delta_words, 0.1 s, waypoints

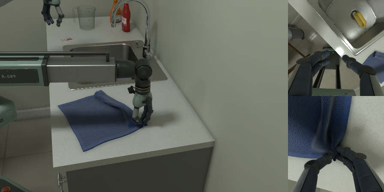R 27 787 1010, 2 100 1, 71 -2 70, 0, tips 0 -9 146, 12 9 148, -12 8 148. L -410 541 1441, 0 100 0, 87 0 -49, 31, tips 0 24 146, 12 -24 147, -12 -24 147. Camera 1717, 2 55 83, 100 -5 0

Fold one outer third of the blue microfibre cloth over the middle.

R left 1 down 2 cw 1t500528483i500476488m500476487 L away 1 open 1t500500500i500500500m500500500
